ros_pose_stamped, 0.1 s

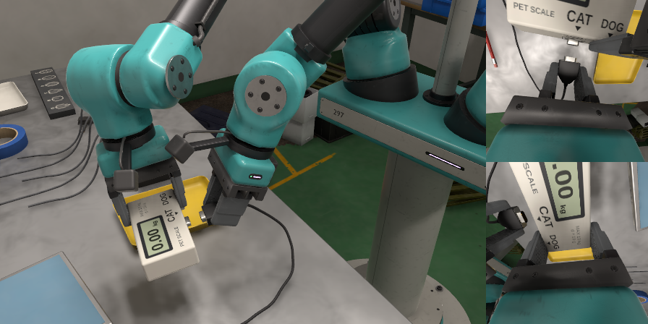R 772 -6 118, -8 19 -98, 92 -36 -15, 70. L 702 66 116, 34 -15 -93, -37 -93 2, 30. Camera 1029 496 549, -54 -64 -55, -76 65 -1
right_pose: {position: {x: 0.7725, y: -0.0056, z: 0.1185}, orientation: {x: -0.825, y: -0.555, z: -0.021, w: 0.104}}
right_gripper: {position: 0.0700}
left_pose: {position: {x: 0.7022, y: 0.0656, z: 0.1158}, orientation: {x: 0.965, y: -0.181, z: 0.183, w: 0.044}}
left_gripper: {position: 0.0298}

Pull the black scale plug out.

right_pose: {position: {x: 0.7726, y: -0.0055, z: 0.1192}, orientation: {x: -0.825, y: -0.555, z: -0.023, w: 0.104}}
right_gripper: {position: 0.0600}
left_pose: {position: {x: 0.6857, y: 0.0723, z: 0.1181}, orientation: {x: 0.965, y: -0.181, z: 0.182, w: 0.044}}
left_gripper: {position: 0.0000}
